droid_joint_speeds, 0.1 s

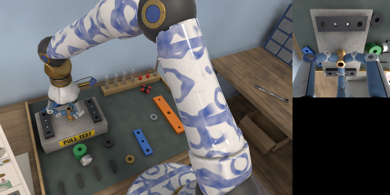R joints -3 41 29 93 -24 51 -110, 521 199 882, 0 0 -100, -87 50 0, 14, tips 0 -16 131, 13 7 132, -13 8 132. Torso joints 517. Base. Camera 42 229 1453, 56 -40 -73, -47 -88 11

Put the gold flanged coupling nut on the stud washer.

[-0.01, 0.05, -0.02, 0.00, -0.02, -0.04, 0.01, 1.00, 0.000, 0.000, 0.000, 0.000, 0.000, 0.000, 0.000, 0.000, 0.000, 0.000, 0.000, 0.000, 0.00]
